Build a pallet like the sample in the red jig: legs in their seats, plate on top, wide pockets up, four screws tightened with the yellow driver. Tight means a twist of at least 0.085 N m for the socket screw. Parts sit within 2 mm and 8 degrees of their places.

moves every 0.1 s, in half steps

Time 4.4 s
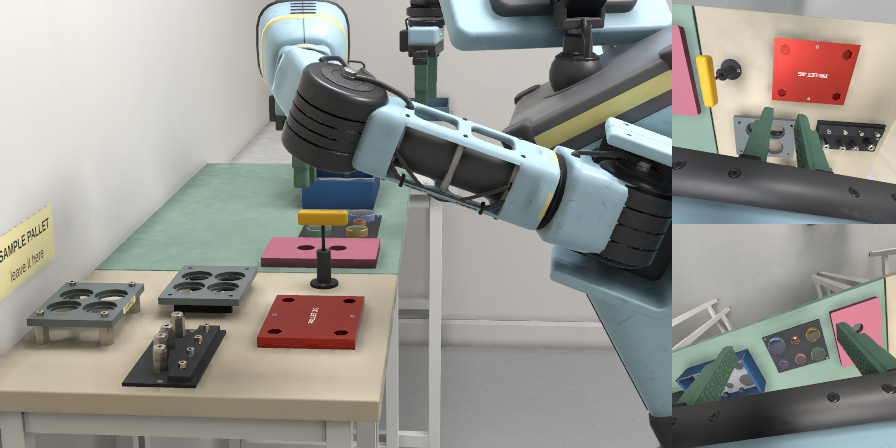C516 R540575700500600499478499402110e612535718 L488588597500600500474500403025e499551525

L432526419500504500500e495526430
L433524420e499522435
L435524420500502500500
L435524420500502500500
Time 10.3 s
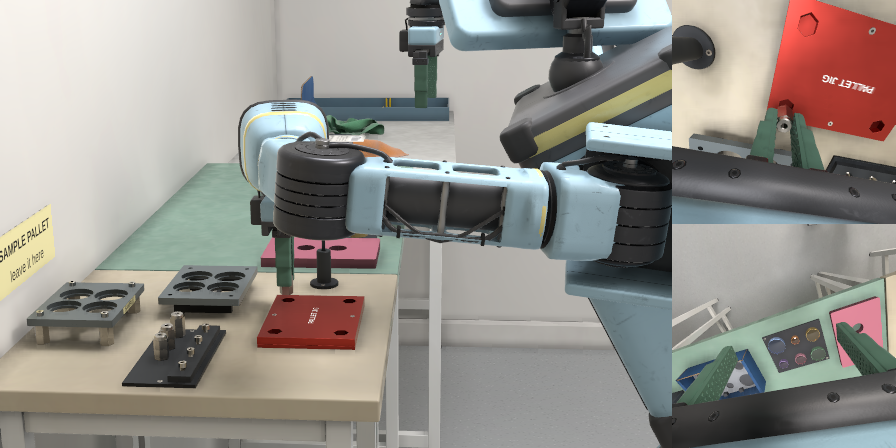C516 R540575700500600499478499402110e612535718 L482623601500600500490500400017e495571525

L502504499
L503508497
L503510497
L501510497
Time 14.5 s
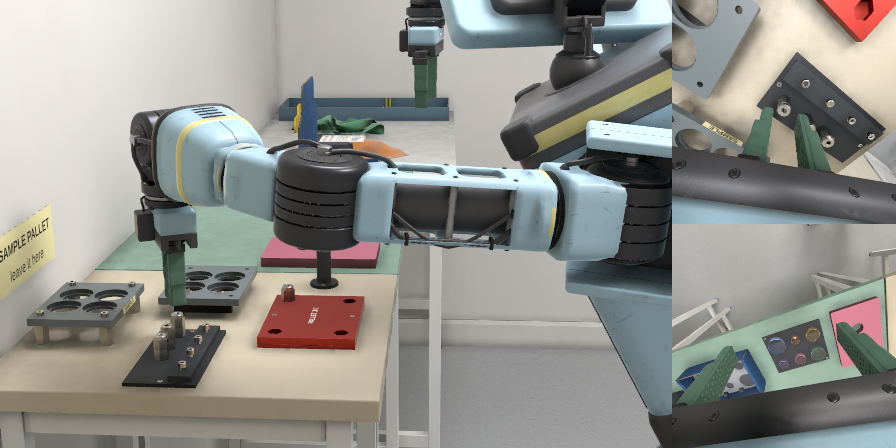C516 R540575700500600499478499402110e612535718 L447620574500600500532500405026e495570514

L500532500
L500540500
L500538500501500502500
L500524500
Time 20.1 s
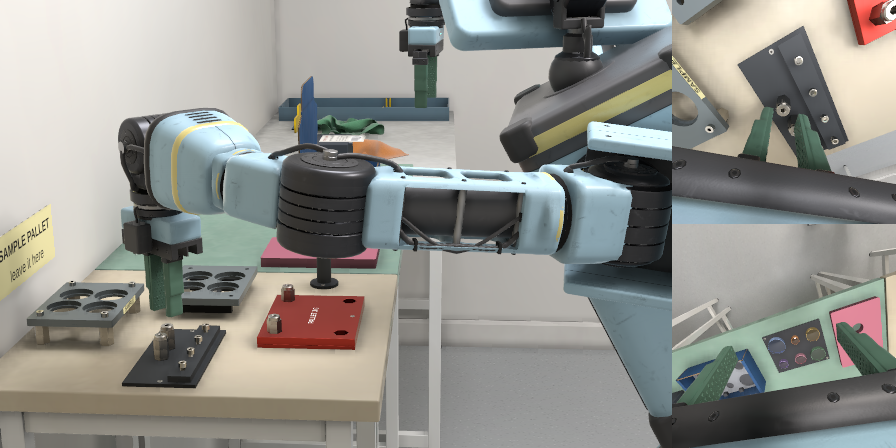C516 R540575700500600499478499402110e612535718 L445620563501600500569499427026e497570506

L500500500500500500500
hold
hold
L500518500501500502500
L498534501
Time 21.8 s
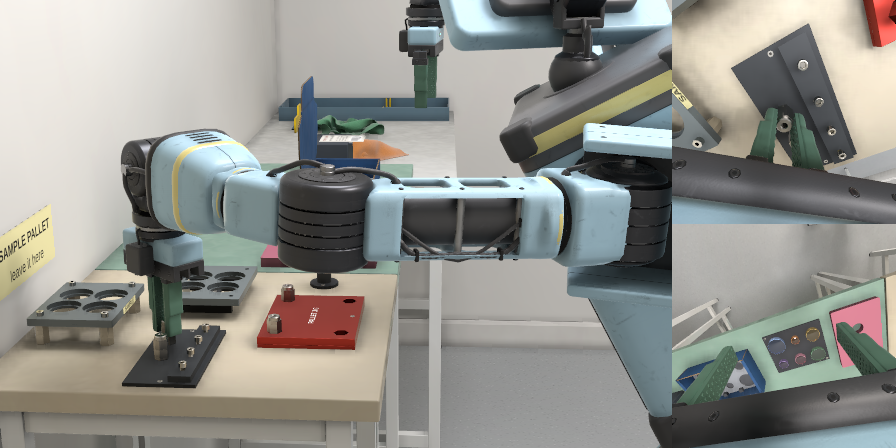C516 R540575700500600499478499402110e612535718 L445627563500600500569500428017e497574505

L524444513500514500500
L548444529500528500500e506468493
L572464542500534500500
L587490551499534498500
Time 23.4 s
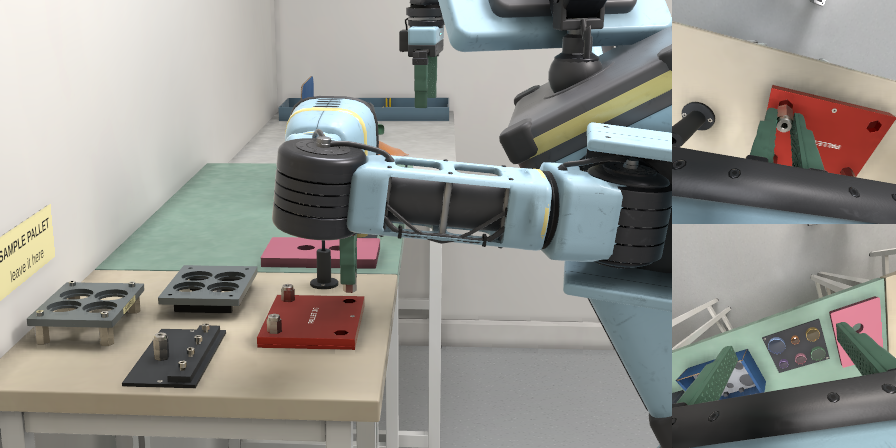C516 R540575700500600499478499402110e612535718 L505623598501600501490501400017e495569522

hold
L500502500
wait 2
L499502498
L497508499
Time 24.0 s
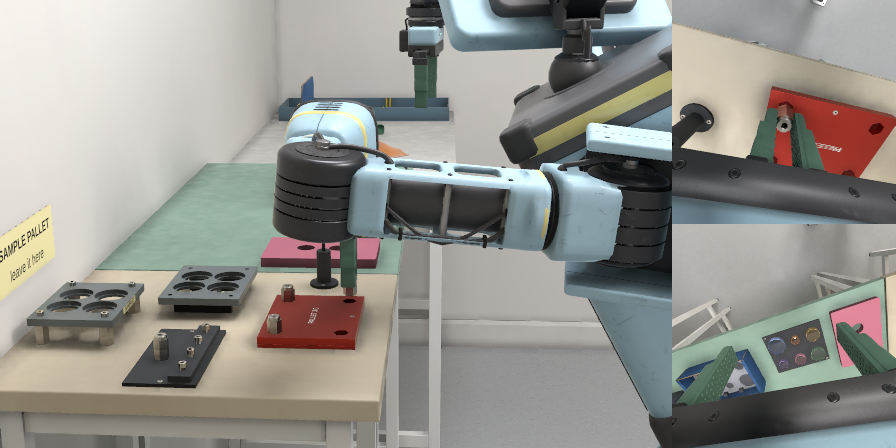C516 R540575700500600499478499402110e612535718 L505623598501600501490501400017e495570521

L497510499
L497510499
L499510498
L500512500
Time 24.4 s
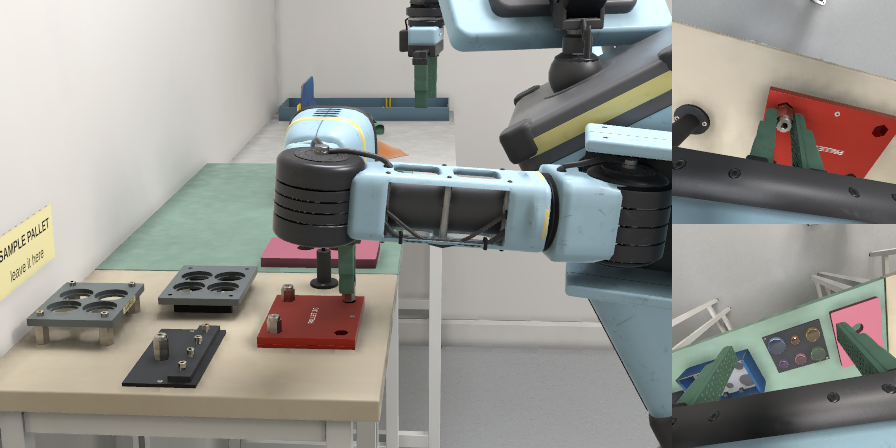C516 R540575700500600499478499402110e612535718 L504626598501600501490501400017e495572521

L500512500
L500512500
L500512500
hold
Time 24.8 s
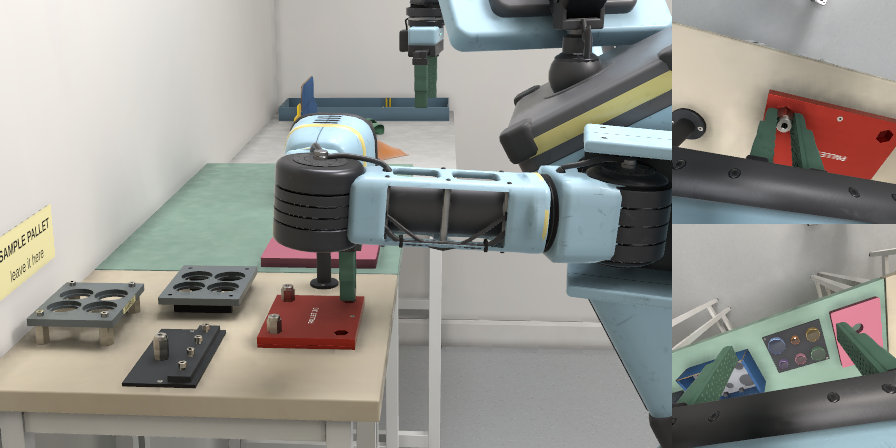C516 R540575700500600499478499402110e612535718 L504628598501600501490501400017e495573521

L500500500
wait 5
L500500500500500500510
L500500500500500500509
hold
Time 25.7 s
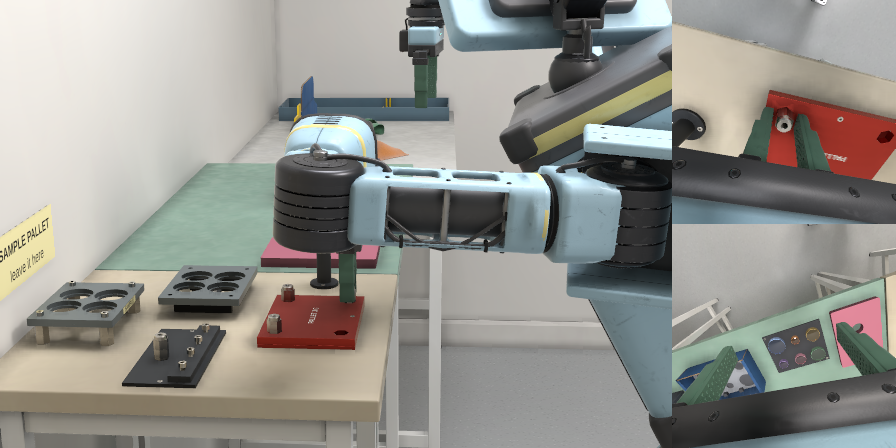C516 R540575700500600499478499402110e612535718 L504628598501600501490501400025e495573521

hold
hold
L497486499
L496466495
L475460483500506500500
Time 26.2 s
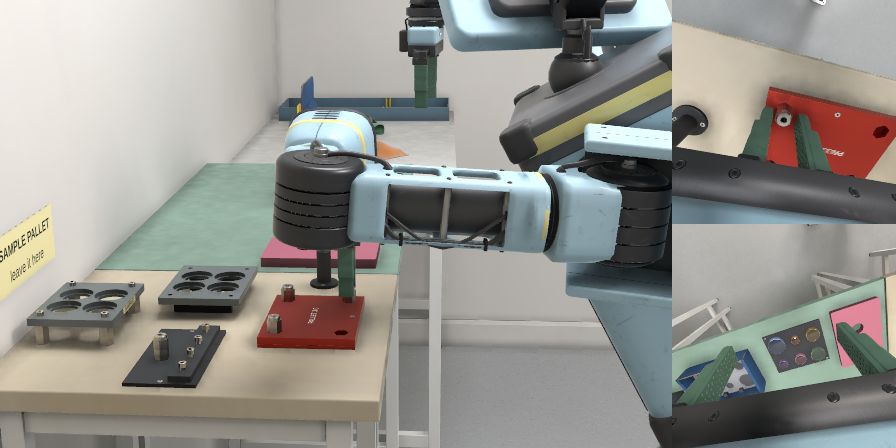C516 R540575700500600499478499402110e612535718 L504625598501600501491501400026e495571521

L445466461500514500500
L424480444500518500500
L416490437498518501500
L415498438498518501500
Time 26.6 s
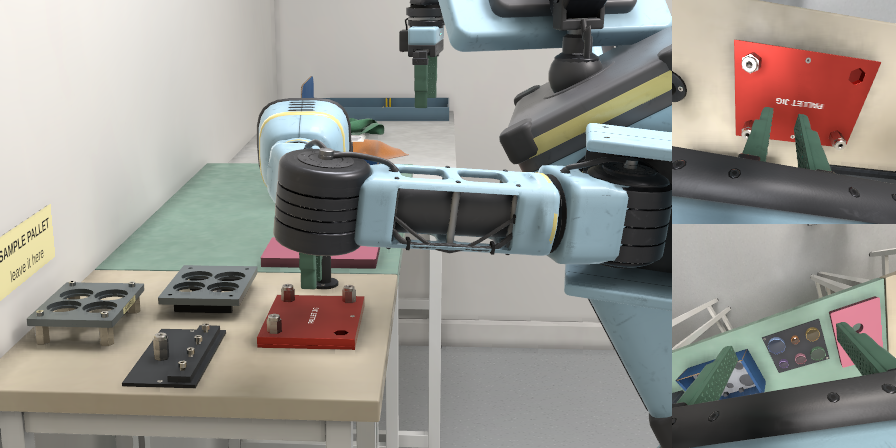C516 R540575700500600499478499402110e612535718 L489620587500600500479500402026e496571510

L415500438500520500500e509498456
L416500437500520500500e509500461
L415496438500520500500e507504468
L415498438498520501500e508502474
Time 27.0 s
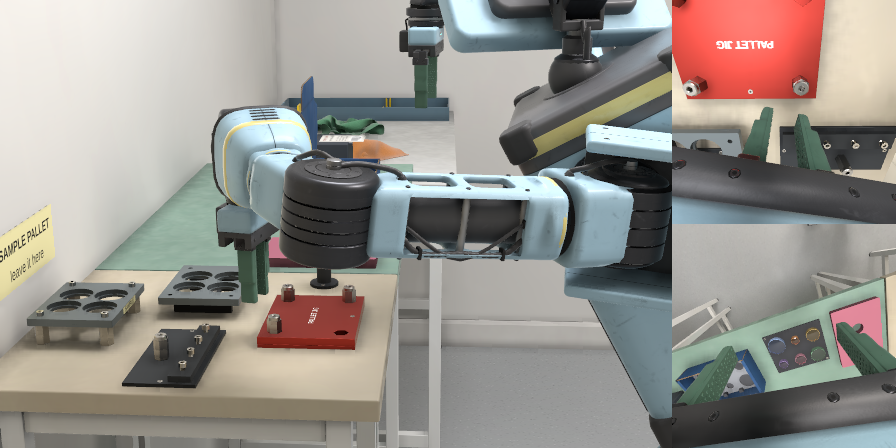C516 R540575700500600499478499402110e612536718 L471620574501600501464501407026e498571502

L415498438499518503500
L415498439501518502500
L417502439500520500500
L428498447498518501500
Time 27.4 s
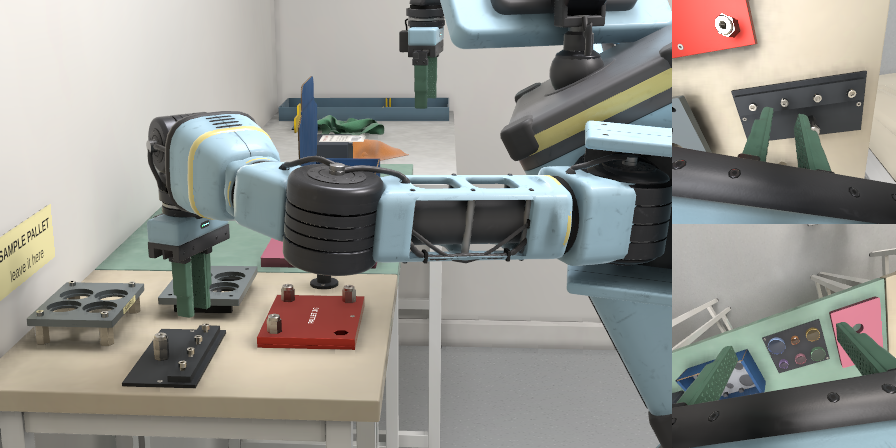C516 R540575700500600499478499402110e612535718 L452619560501600501451501413026e499572499

L446500459498512501500
L468498477499508503500
L488498492
hold
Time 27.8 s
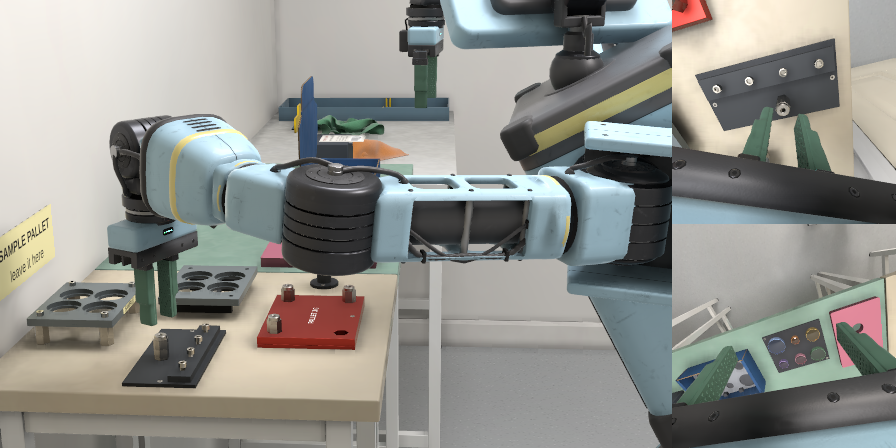C516 R540575700500600499478499402110e612535718 L444619554500600500446500416026e498572500

L500500500500500500500
hold
hold
L501508502
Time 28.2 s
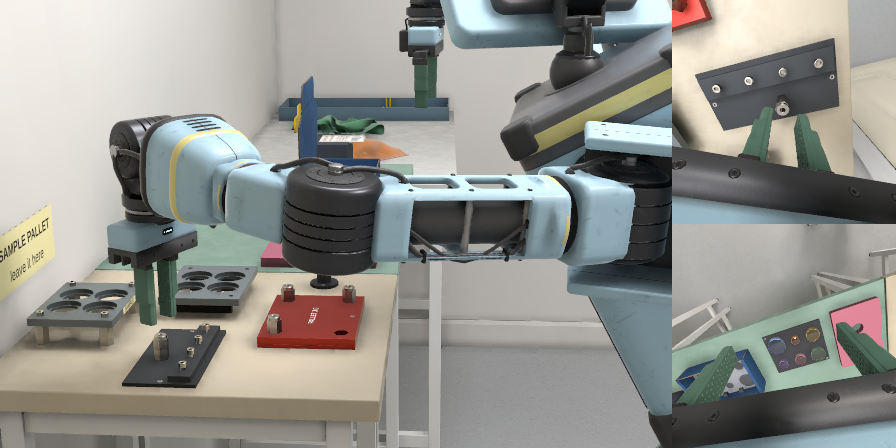C516 R540575700500600499478499402110e612535718 L444619554500600500446500416026e498572500

L501518502499498498500
L501528502
L499532503
L498532501
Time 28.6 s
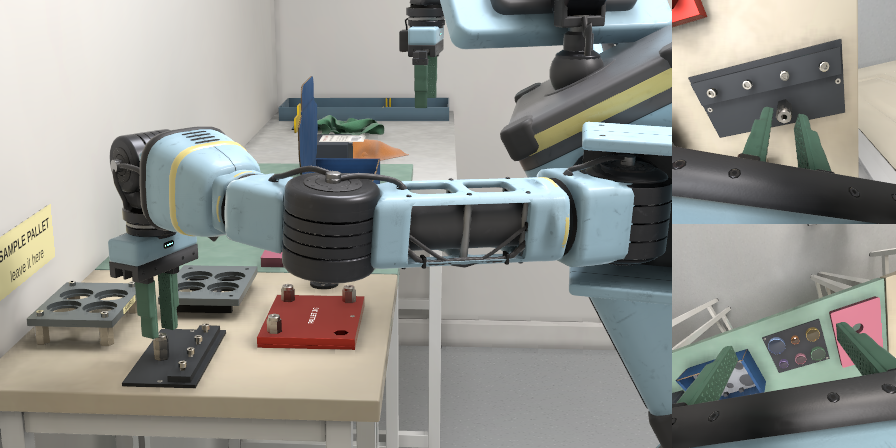C516 R540575700500600499478499402110e612535718 L444624555501600500446500416026e498575500

L500528500
L500518500
hold
hold
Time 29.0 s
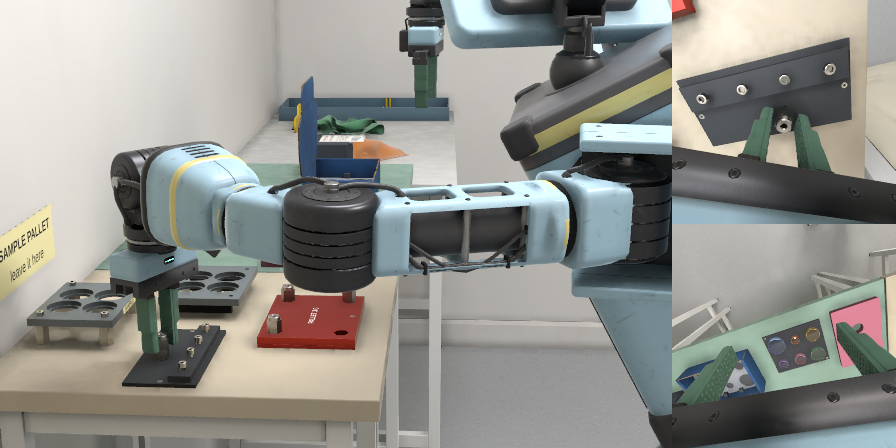C516 R540575700500600499478499402110e612535718 L444629555501600500446500416026e498577500

L500500500500500500475
hold
hold
hold
L500496500
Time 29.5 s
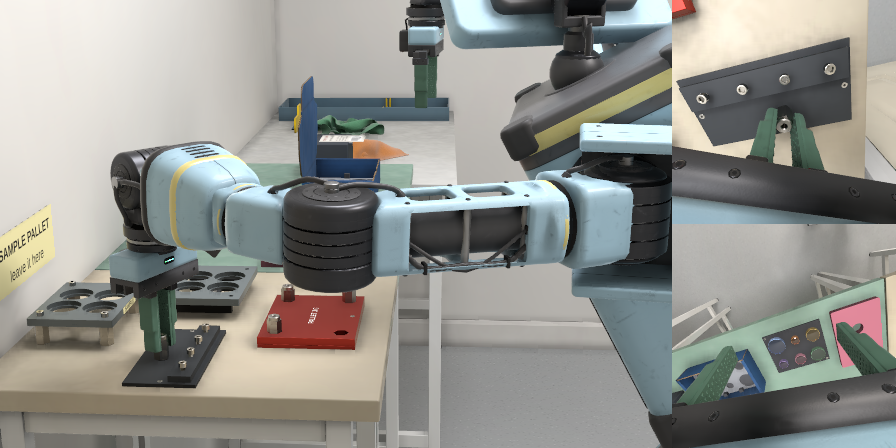C516 R540575700500600499478499402110e612535718 L444629555501600500446500416017e498577500

L500476500e500482500
L507454501500498500500e501472497
L532442507500490500500e508472483
L561444514500482500500e513476470
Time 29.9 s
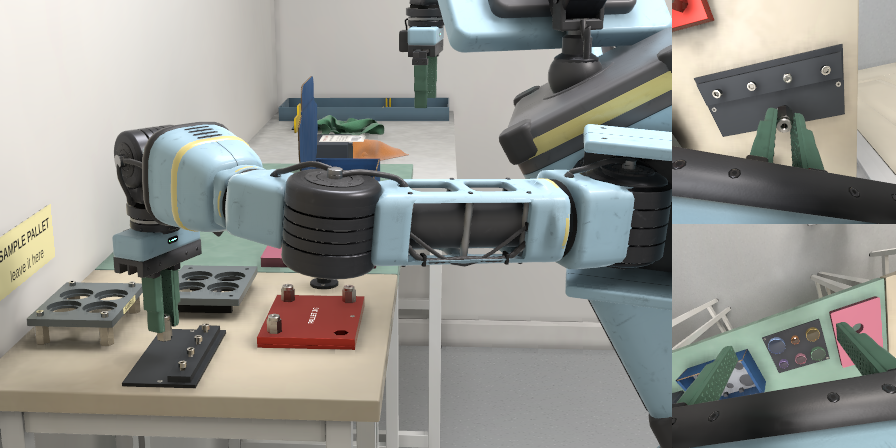C516 R540575700500600499478499402110e612535718 L447621555501600500449500414017e499572499

L585468518500478500500e513488466
L600492523499476498500e516494462
L605502523501476497500
L606506525501478497500
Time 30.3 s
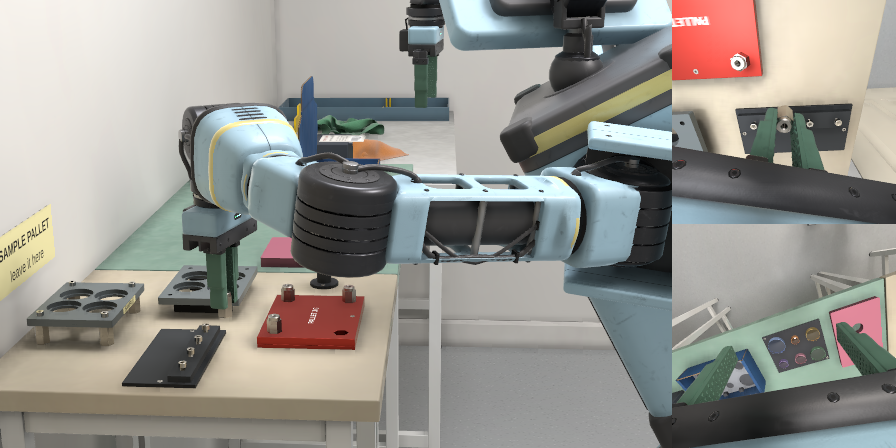C516 R540575700500600499478499402110e612535718 L464616559500600500463500407017e502570491

L607504524500478500500
L607504524500476500500
L607504524501476497500e502492499
L600510523501478497500
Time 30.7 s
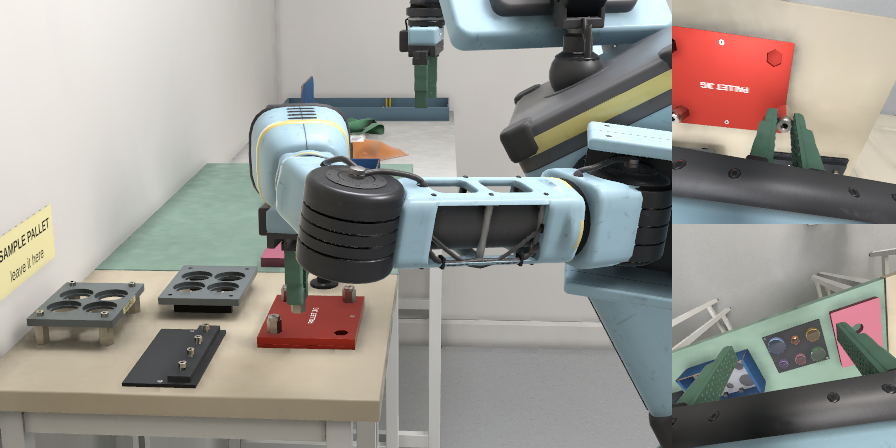C516 R540575700500600499478499402110e612535718 L490617565500600500481500402017e503570489

L571522516500484500500
L542532510499488498500
L518526505
L505516502
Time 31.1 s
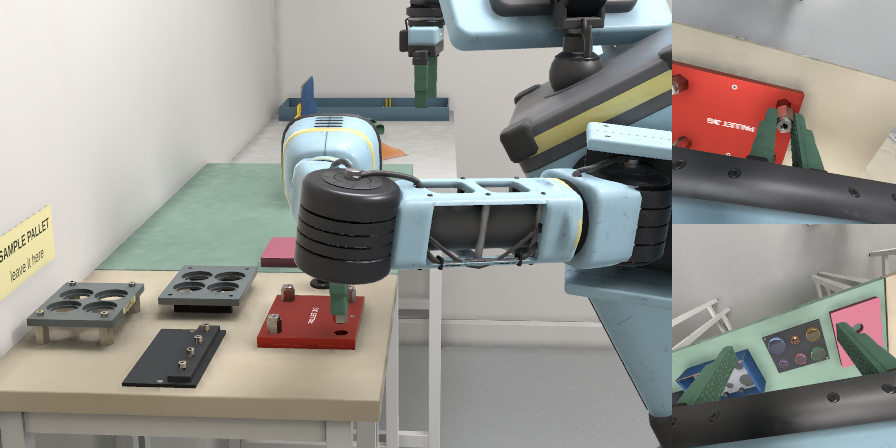C516 R540575700500600499478499402110e612535718 L501622567501600500491500400017e502571490

L500508500
hold
L500500500
hold
hold
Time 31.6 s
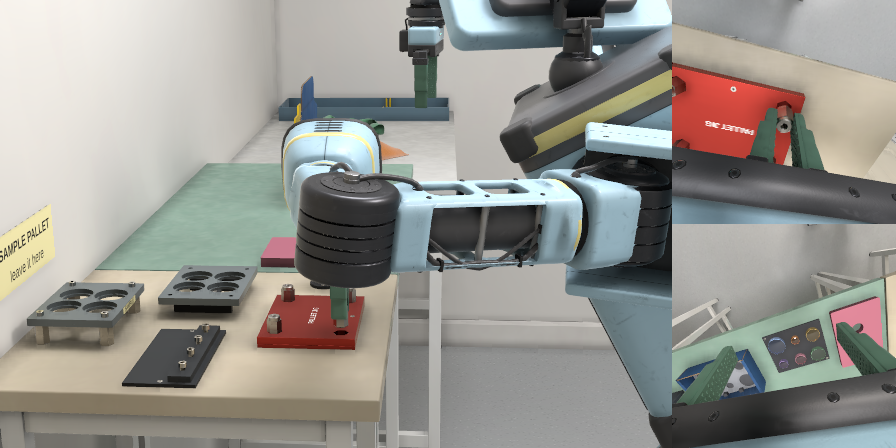C516 R540575700500600499478499402110e612535718 L501623567501600500490500400017e502572490

L500504500
L501510502
L501512502
L498512501
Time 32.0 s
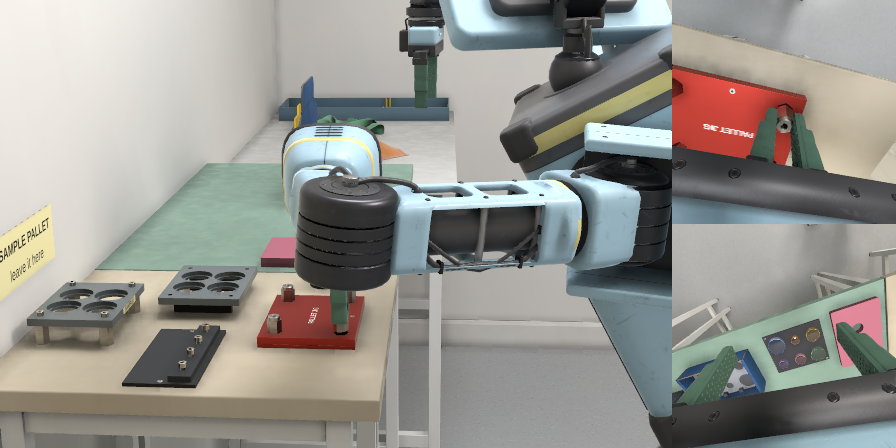C516 R540575700500600499478499402110e612535718 L501625567501600500490500400017e502573490

L500512500
L500512500
L500512500
L500510500
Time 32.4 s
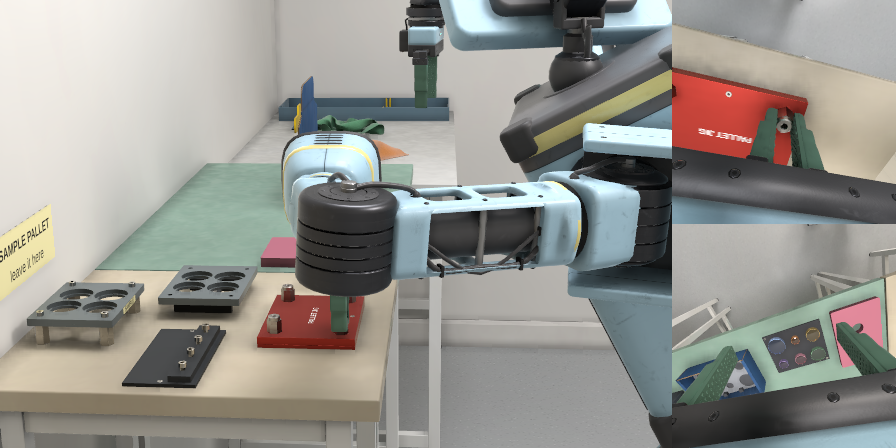C516 R540575700500600499478499402110e612535718 L501628567501600500490500400017e502574490

L500508500
hold
hold
hold
L500500500
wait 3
L500500500500500500510
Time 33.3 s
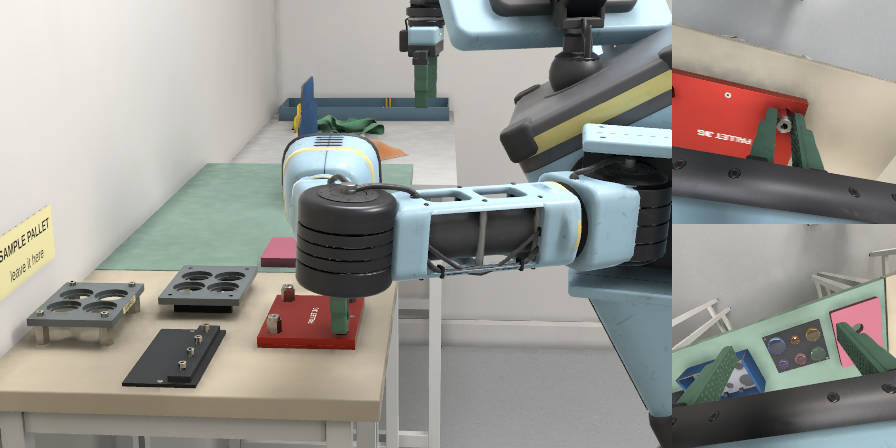C516 R540575700500600499478499402110e612535718 L501628567501600500490500400017e502575490

L500500500500500500509
hold
hold
L498492501
L495472504
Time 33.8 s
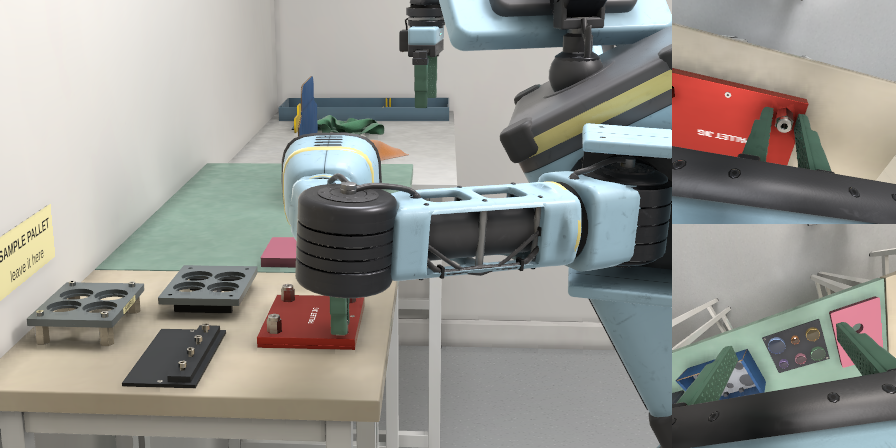C516 R540575700500600499478499402110e612535718 L501628567501600500490500400026e502575490

L483460516500506500521
L457468541500522500500
L434482563500534500500
L421494573500538500500
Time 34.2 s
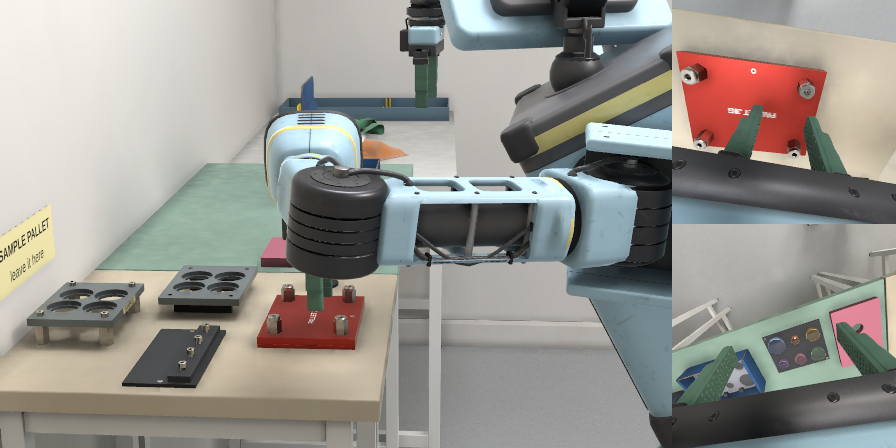C516 R540575700500600499478499402110e612535718 L493621576501600500476500403047e499572499

L419500574500538500500e481496579
L421502573501538502500
L419502574501538502500
L420502576501538502500
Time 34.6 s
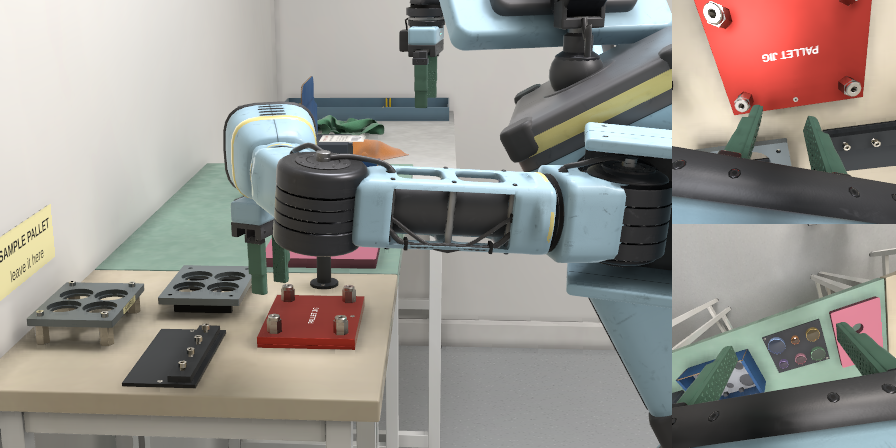C516 R540575700500600499478499402110e612535718 L475621592502600500450501414047e495572518

L421502573501538502500
L428504568501536502500
L434504563501532502500
L442502552501526502500
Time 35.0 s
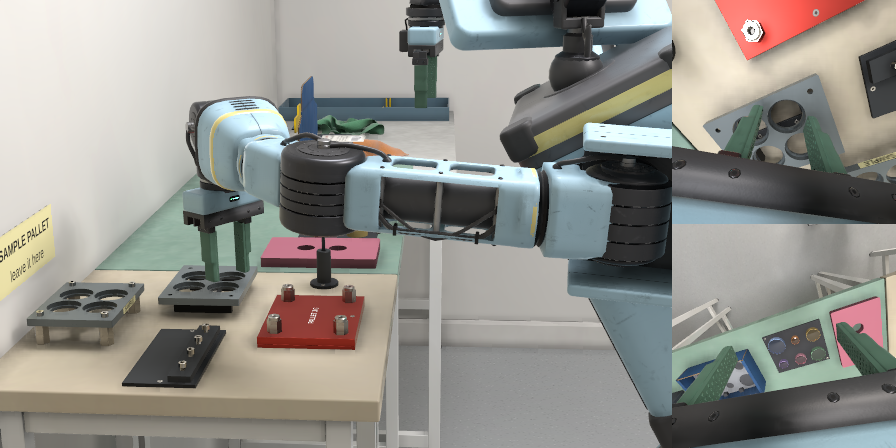C516 R540575700500600499478499402110e612535718 L459622607502600500429501430047e496573540

L455502540501522502500
L473502523
L491500509501504502500
hold
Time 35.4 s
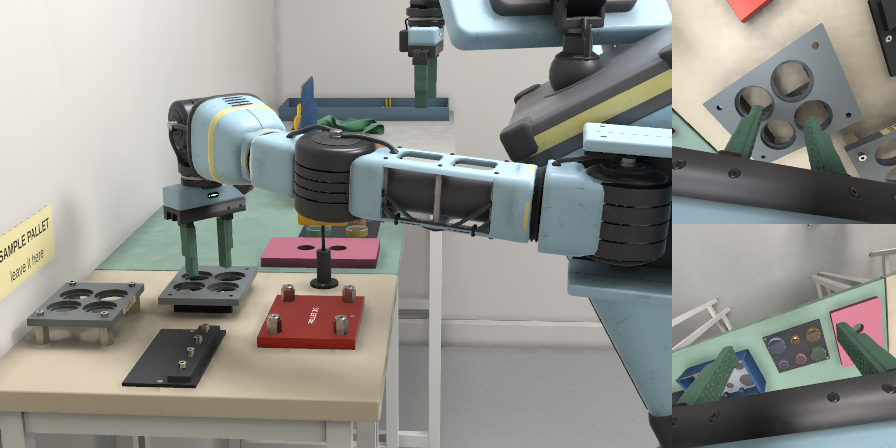C516 R540575700500600499478499402110e612535718 L453622612502600500422501438047e499573551

hold
L497516499499500503500
L497532499
L499538498
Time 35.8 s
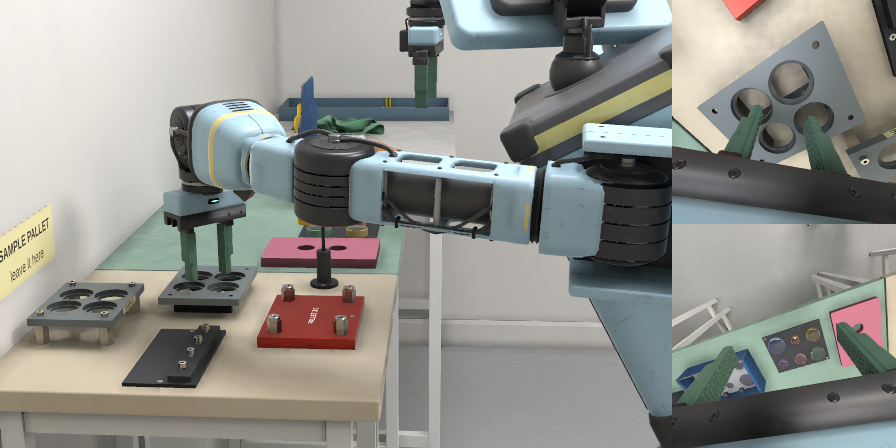C516 R540575700500600499478499402110e612535718 L453625612500600500422500438047e499574551

L499534498501498502500e496510491
L500522500
hold
hold
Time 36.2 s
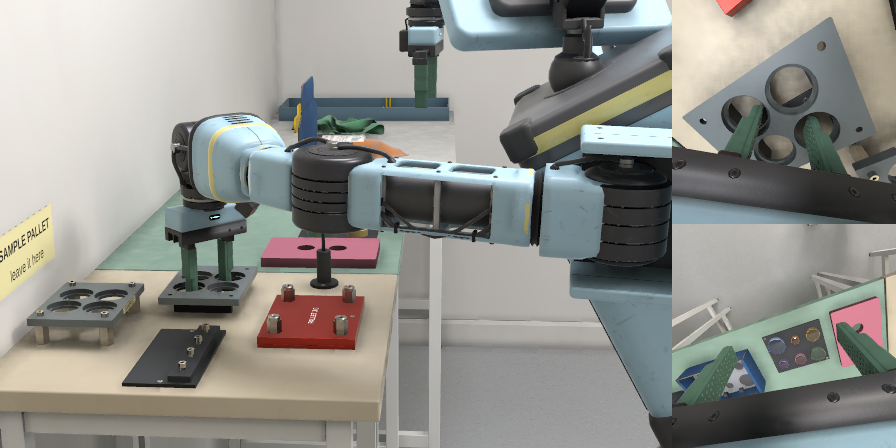C516 R540575700500600499478499402110e612535718 L453630612499600500422500437047e498576550

L500500500500500500460
L500500500500500500460
L500500500500500500460
L500500500500500500490
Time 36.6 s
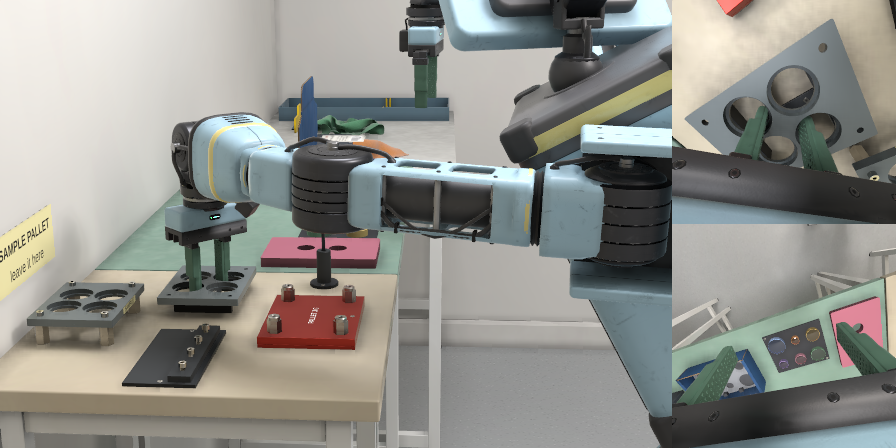C516 R540575700500600499478499402110e612535718 L453630612500600500422500437035e498576550

L500496500500500500490
L500478500500500500490
L505456498
L526444484
